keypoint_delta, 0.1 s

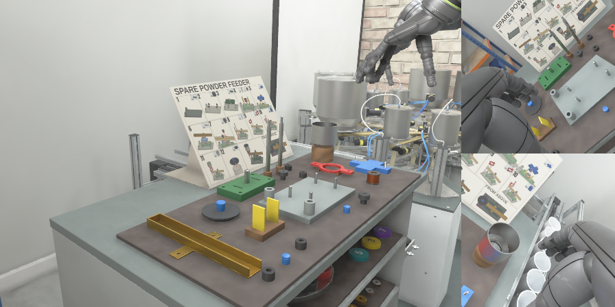R 423 124 1153, 0 100 0, -71 0 71, 81, tips 13 -10 103, 18 89 104, 3 90 105, -11 90 102, -24 88 86. L 305 72 699, 0 100 -1, 71 0 -71, 81, tips 13 10 103, 18 -89 104, 3 -90 105, -11 -90 102, -24 -88 86. Base. Camera 397, 0 29 96, 100 0 0

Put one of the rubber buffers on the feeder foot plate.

R499500499500501501500501501 L499500499500501501500501501 B501515501
